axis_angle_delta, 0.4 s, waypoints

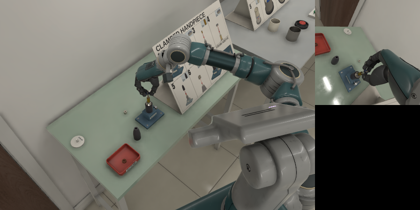R 581 -31 151, 0 0 -100, 58 82 0, 9, tips 15 35 125, 23 59 125, 6 58 125, -9 41 59, -21 40 54. Base. Camera -31 193 864, 59 -25 -77, -42 -91 -3

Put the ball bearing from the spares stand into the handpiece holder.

position: 0.0 0.0 -1.8; gripper: 0.0; thumb: 0.0 0.6 -0.1; index: -0.1 -0.3 -0.1; middle: 0.0 -0.3 -0.1; ring: 0.0 0.0 0.0; little: 0.1 0.0 0.1
base: 0.0 0.0 0.0
